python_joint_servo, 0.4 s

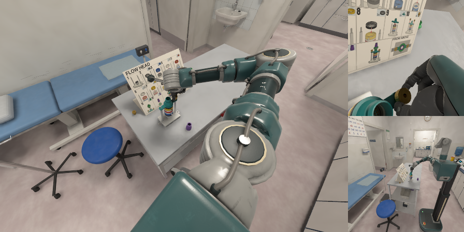R joints 85 89 -101 127 44 -88 109, 401 -419 1026, 1 0 -100, 41 -91 0, 10, tips 16 30 124, 15 64 125, 7 45 62, -10 43 56, -22 41 51. Torso joints 801. Base. Head -49 55. Camera 100 -59 1511, 37 -43 -83, -76 -65 0
arm.servo_j([1.482, 1.556, -1.759, 2.211, 0.772, -1.537, 1.907])
arm.gripper.move(0.010)
arm.move_thumb(0.016, 0.030, 0.124)
arm.move_index(0.015, 0.064, 0.125)
arm.move_middle(0.007, 0.045, 0.062)
arm.move_ring(-0.010, 0.043, 0.056)
arm.move_little(-0.022, 0.041, 0.051)
torso.move(0.801)
base.move(0.000, 0.000, 0.000)
head.move(-0.859, 0.966)

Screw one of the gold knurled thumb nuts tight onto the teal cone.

arm.servo_j([1.482, 1.558, -1.758, 2.211, 0.773, -1.536, 1.904])
arm.gripper.move(0.013)
arm.move_thumb(0.016, 0.028, 0.124)
arm.move_index(0.016, 0.067, 0.125)
arm.move_middle(0.007, 0.045, 0.063)
arm.move_ring(-0.010, 0.044, 0.056)
base.move(0.000, 0.000, -0.001)
